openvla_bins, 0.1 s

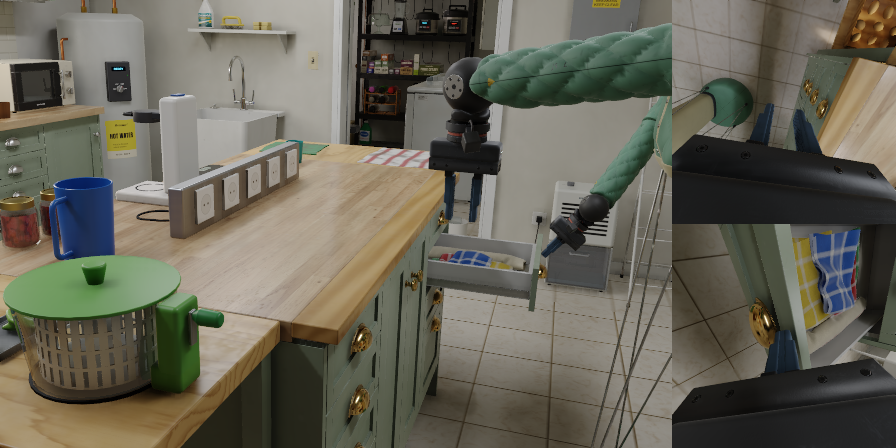R 685 95 2162, -60 69 40, -74 -67 6, 0. L 208 -18 1104, -2 96 28, -94 -11 32, 28. Base. Camera 1400, 2 -96 -28

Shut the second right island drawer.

119 128 131 128 127 132 0 128 128 128 128 128 128 66 128 128 128
